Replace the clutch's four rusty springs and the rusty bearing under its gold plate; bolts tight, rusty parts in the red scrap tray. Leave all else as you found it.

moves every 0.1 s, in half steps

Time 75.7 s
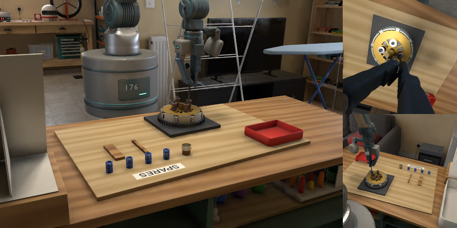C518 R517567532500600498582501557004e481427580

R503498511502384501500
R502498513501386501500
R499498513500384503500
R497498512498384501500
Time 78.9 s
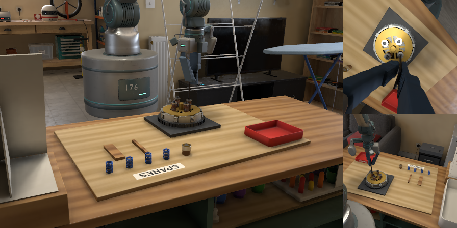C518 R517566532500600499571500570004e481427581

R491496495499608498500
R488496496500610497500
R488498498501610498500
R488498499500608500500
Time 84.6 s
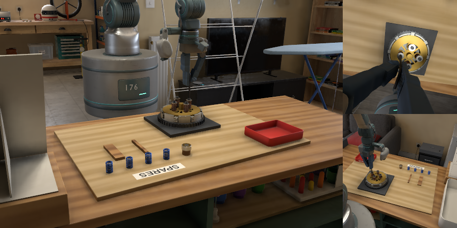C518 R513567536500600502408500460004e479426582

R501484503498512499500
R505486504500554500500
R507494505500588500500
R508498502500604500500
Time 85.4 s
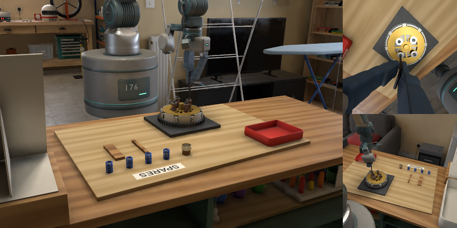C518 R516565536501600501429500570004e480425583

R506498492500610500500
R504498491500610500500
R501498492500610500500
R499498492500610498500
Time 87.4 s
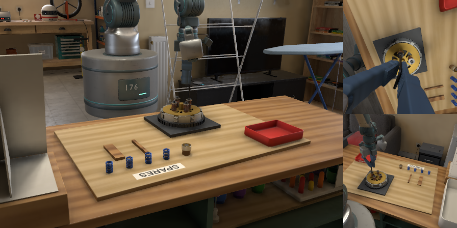C518 R512565534499600500490500401004e478425582

hold
R498498500500502500500
hold
hold
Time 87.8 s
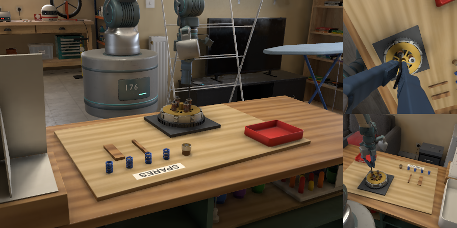C518 R512565534499600501484500401004e478425581

R500500502
R500502502
R498506500
R498508500
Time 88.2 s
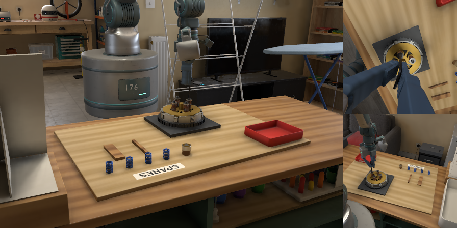C518 R512566534499600501485500401004e479426581

R498506502
hold
hold
R500500498500472500500
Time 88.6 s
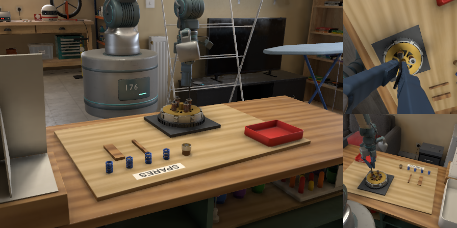C518 R512567534499600500485500401004e479426580

R499500496500442500500
R502500494500420500500
R502500492498404500500
R506500493498394500500
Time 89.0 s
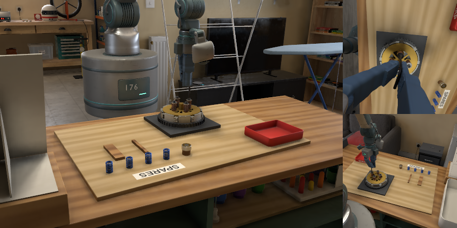C518 R512567532499600500540501408004e479427580

R508498492500390500500
R509498494500390500500
R509498498499392499500
R509498499497392499500
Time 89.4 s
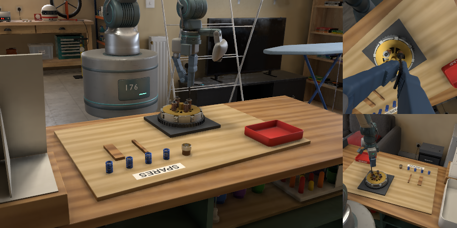C518 R514567531499600500594500467004e480427579

R511498500500392500500
R510498503500392500500
R510498505500394500500
R508498509498394499500
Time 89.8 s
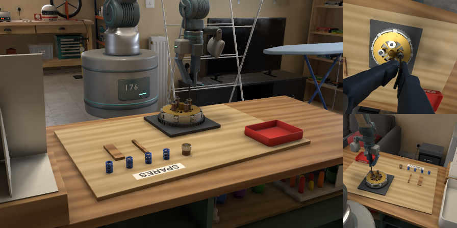C518 R516567531499600499589501546004e481428580

R507498508499394497500
R504498511501394498500
R503498510500394500500
R501498511500392500500
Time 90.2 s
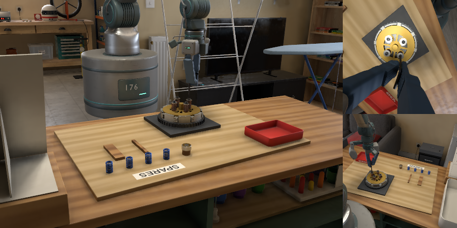C518 R518567533500600500529500596004e481427581

R499498511500392500500
R497498510500392500500
R495498511500392500500
R492498510500392500500
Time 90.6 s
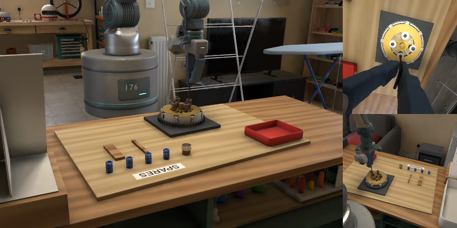C518 R517567536500600501449500586004e481427581

R490498508500392500500
R489498506500394500500
R488498504500394500500
R487498501500394500500
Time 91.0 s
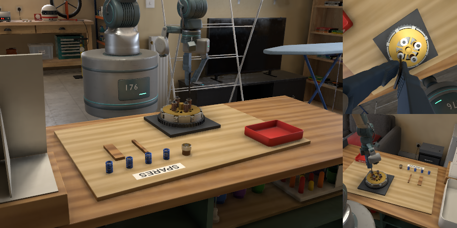C518 R515567537500600501403500523004e480426582

R490498500500396500500
R492498498498414500500
R494496499498440500500
R496490501500476500500
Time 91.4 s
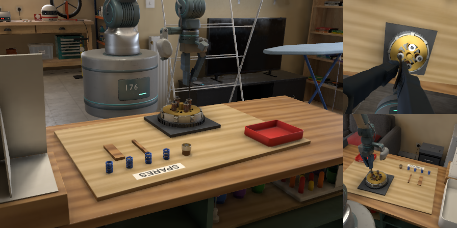C518 R513567536500600501408500461004e479426582

R499484502500512500500
R505486504498554499500
R507494505500588500500
R510498502500604498500
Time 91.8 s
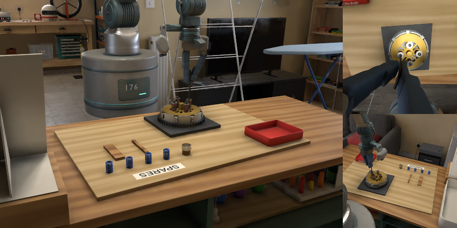C518 R514565537500600501400500495004e479425583

R510498501500608498500
R508498499500610500500
R507498497500612500500
R508498495502612499500
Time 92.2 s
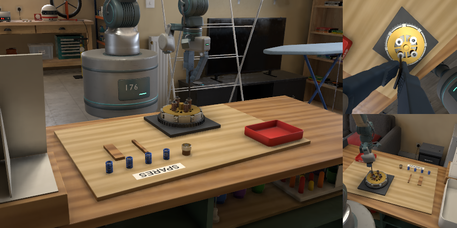C518 R516565536500600500429500571004e480425583

R507498493501612499500
R503498492500610500500
R501498492498610499500
R500496490498610498500
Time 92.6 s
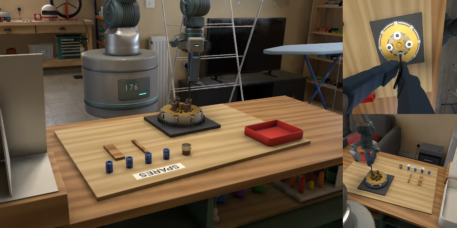C518 R518565534501600500505500600004e481426582

R496496490500610498500
R494498491499610498500
R494498492500612500500
R492498493500612500500
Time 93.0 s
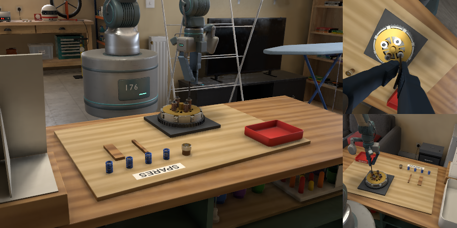C518 R517565532500600499578500563004e480426581

R488498496500612500500
R486498497499612497500
R486496498499612498500
R488496501500610500500
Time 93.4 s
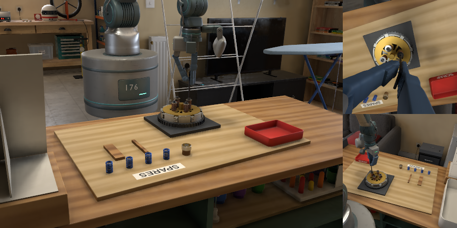C518 R515565531500600499599500483004e479426581

R489498506500610500500
R490498506500610500500
R491496508499612498500
R492498511500612500500
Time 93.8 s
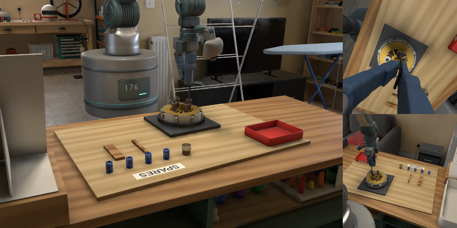C518 R513565532499600500553500415004e478426581

R492498512500608500500
R496498511500590500500
R497498508500564500500
R498498504500534500500
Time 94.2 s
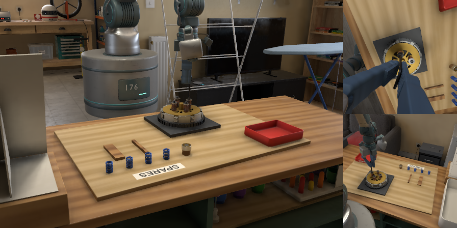C518 R512565534499600500489500401004e478425582

hold
R498498502500502500500
hold
hold
R498500502
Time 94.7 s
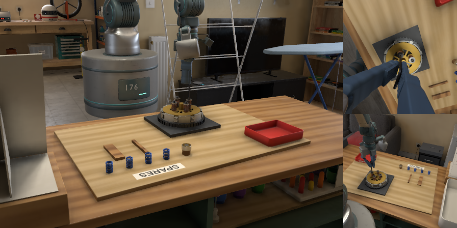C518 R512565534499600500484500401004e478425582

R498502502
R498506502
R498508502
R500506502
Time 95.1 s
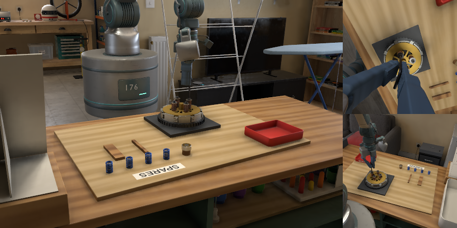C518 R512567534499600500484500401004e479426581

hold
hold
R500500500500474500500
R499500496500442500500
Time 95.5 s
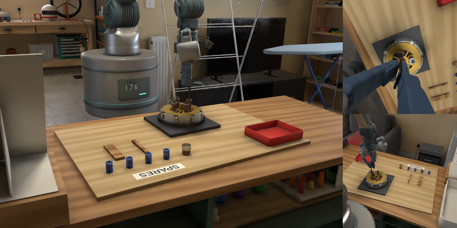C518 R512567534499600500491500400004e479426581

R501500494500416500500
R502500492500400500500
R506500493500394500500
R507500494500394500500
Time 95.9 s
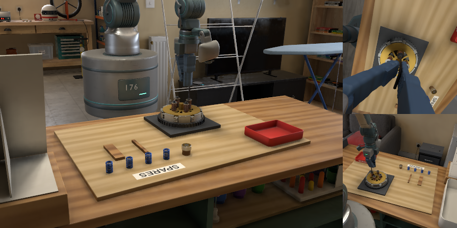C518 R513567532499600500557500418004e479427580

R508500496500392500500
R510500499500392500500
R510500501500392500500
R510498503500390500500
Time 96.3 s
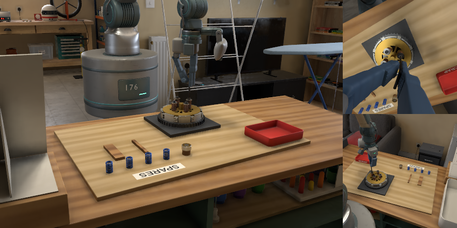C518 R515567531499600499599501485004e480427580

R509498505500390500500
R510498507502392500500
R508498508502392501500
R506498510500392500500
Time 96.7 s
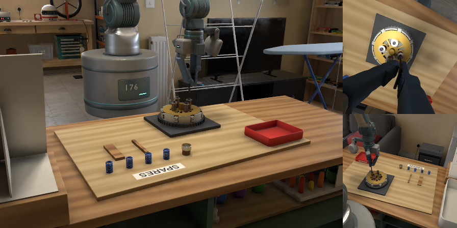C518 R517567532500600499578501562004e481427580

R504498511501392498500
R502498512502392499500
R500498513500392500500
R499498513500392500500
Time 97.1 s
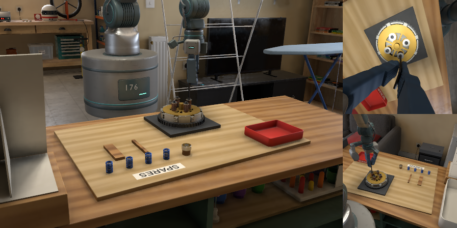C518 R518567534501600499508500600004e481427581

R497498512500394502500
R494498511500394500500
R492498510500394500500
R490498508502394501500
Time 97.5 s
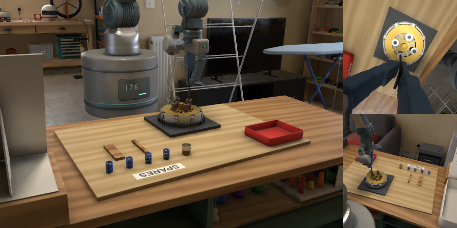C518 R517567536501600500434501575004e481426582

R489498506501392501500
R489498506500392500500
R488498503500392500500
R488498501500394500500
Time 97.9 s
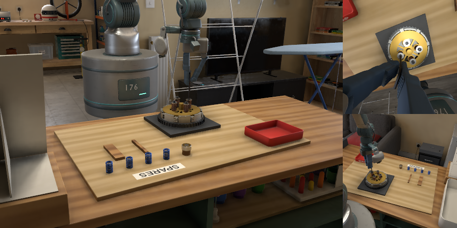C518 R514567537500600501400500503004e480426582

R490498500500414500500
R494496501500440500500
R497490501499476502500
R501484503500512500500
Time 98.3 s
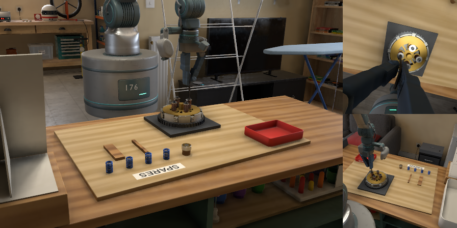C518 R513566536499600501409500459004e479425582

R505486504500554500500
R507494505501588498500
R510498502500604498500
R508498500500608500500
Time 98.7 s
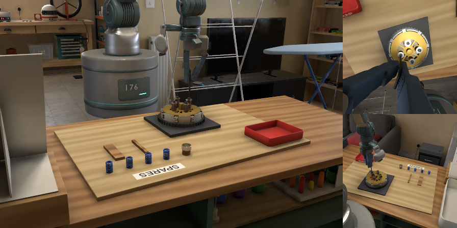C518 R515565537501600501401500515004e479425583

R508498499500610500500
R509498497500612500500
R508498495500612500500
R507498493500610500500
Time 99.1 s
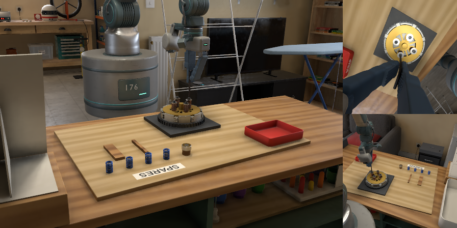C518 R517565536500600501445500584004e480425583

R503498492498610499500
R501498492499612497500
R498498489500612498500
R498498490500610500500
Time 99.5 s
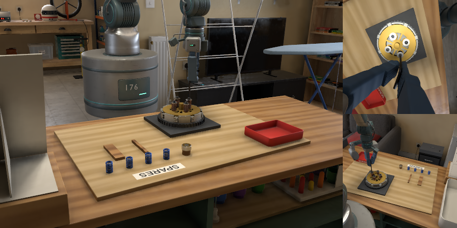C518 R518565534501600500526500597004e480426582

R496496491500610500500
R494496492499610498500
R489496493499612498500
R488498495500612500500
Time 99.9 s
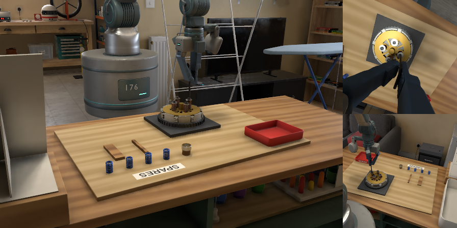C518 R517565532500600499589500545004e480426581

R488498496500612500500
R488498499501612498500
R486498501500610498500
R487498504500610500500
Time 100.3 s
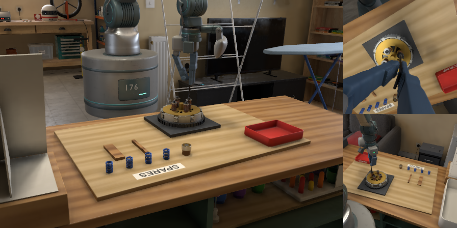C518 R514565531500600500593500464004e479426580

R490496506500610500500
R491496508500610500500
R492498511500612500500
R492498512500610500500
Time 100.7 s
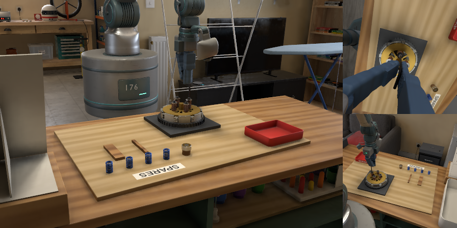C518 R512565532500600501535501406004e478426581

R494498511498590499500
R496498510500564500500
R498498506500534500500
R500498502500512500500
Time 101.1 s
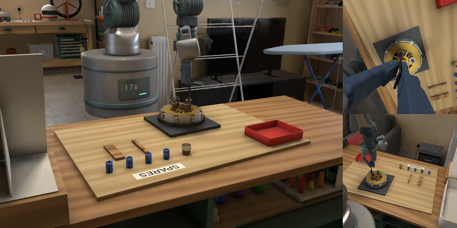C518 R512565534500600500485500401004e478425582

hold
hold
R498500502
R498502500
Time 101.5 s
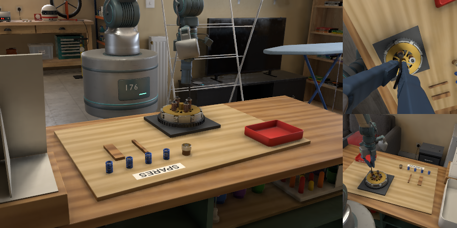C518 R512565534500600500484500401004e478425582

R498506500
R498510502
R498506502
hold
hold
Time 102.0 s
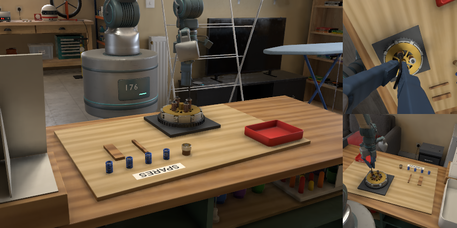C518 R512567534500600500484500401004e478426581

R500500498500474500500
R501500496500442500500
R502500494500416500500
R504500492500398500500
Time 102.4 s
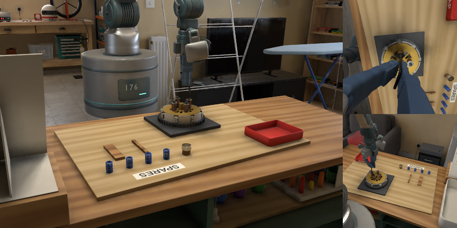C518 R512567533500600501522501402004e479426580

R506500491500390500500
R508500493500388500500
R511500496498388499500
R511500498499390499500
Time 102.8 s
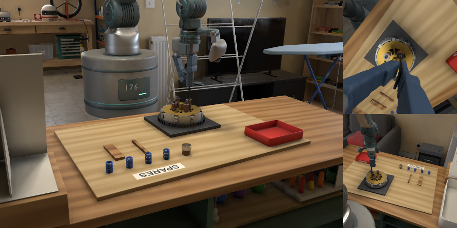C518 R514567531499600500587501450004e480427579

R512500500500390500500
R511500503500388500500
R511498505500388498500
R509498507500390498500
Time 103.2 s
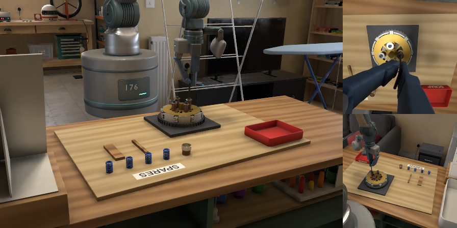C518 R516567531499600500595501531004e481427580

R510498509500390500500
R508498509500390500500
R506498511500390500500
R504498512502392499500
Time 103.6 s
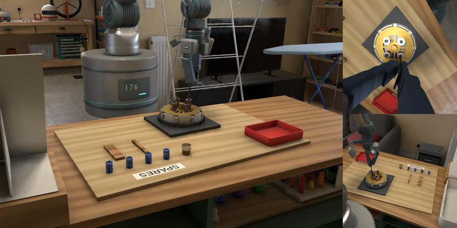C518 R518567533499600499541501591004e482427581

R501498513502392499500
R499498513500390500500
R496498512500390500500
R494498511500390498500
